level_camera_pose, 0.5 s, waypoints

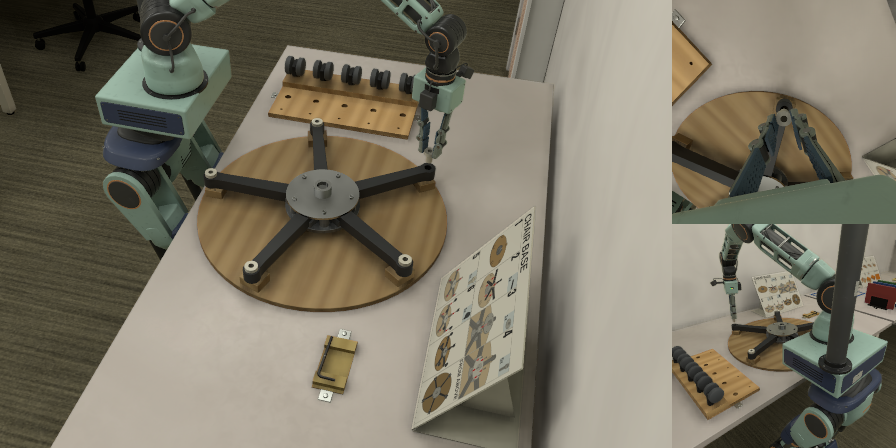R 231 1001 1282, 0 100 0, 79 0 -61, 24. Base. Camera 1116, 1 70 71, 100 -1 0
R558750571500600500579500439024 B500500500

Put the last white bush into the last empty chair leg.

R558754570500600500579500439012
